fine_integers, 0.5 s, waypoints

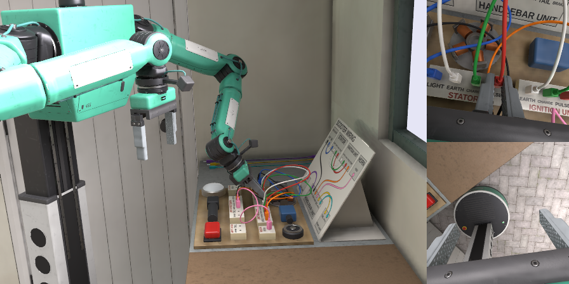R 456 -244 376, 0 0 -100, 1 -100 0, 110. L 479 317 56, 57 27 -78, 43 -90 0, 11. Base. Camera 1026 -1109 671, -43 86 -27, 90 43 -5
45594,-24395,37570,31412,146,-70,11000,47864,31739,5615,-27612,-6243,-9775,1075,0,0,0

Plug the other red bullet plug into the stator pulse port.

45596,-24399,37558,31414,145,-73,11000,47871,31829,4189,-27629,-6240,-9746,0,-4,1,2
